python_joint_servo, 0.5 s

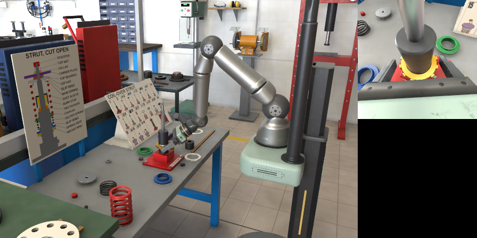R joints -9 44 -7 133 -29 -53 7, 546 97 811, 71 38 -59, 48 -88 0, 97. Torso joints 502. Base. Camera -172 1387 1483, 41 -84 -34, -90 -44 -1
arm.servo_j([-0.154, 0.768, -0.127, 2.320, -0.507, -0.924, 0.128])
arm.gripper.move(0.097)
torso.move(0.502)
base.move(0.000, 0.000, 0.000)

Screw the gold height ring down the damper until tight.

arm.servo_j([-0.052, 0.891, -0.269, 1.928, -1.613, -1.142, 0.398])
